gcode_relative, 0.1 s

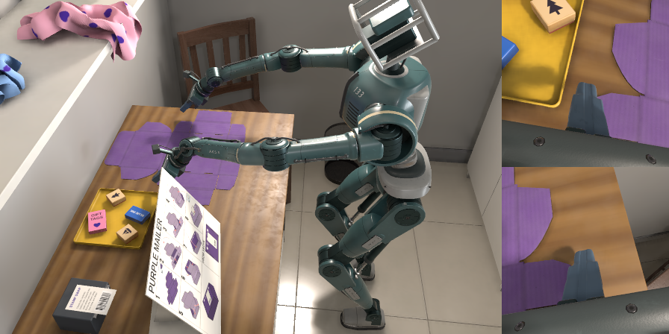R 775 -237 867, 67 1 -75, 1 -100 0, 0. L 772 184 873, 67 0 -74, 1 -100 0, 0. Base. Camera 276 1310 2009, 11 -73 -68, -99 -13 -2

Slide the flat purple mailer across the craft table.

T1 G91 G1 X-4.4 Y1.0 Z-5.9 A0.1 B1.0 C0.0 S0.0
T2 G91 G1 X-7.4 Y0.8 Z-5.4 A-0.1 B1.0 C0.0 S0.2
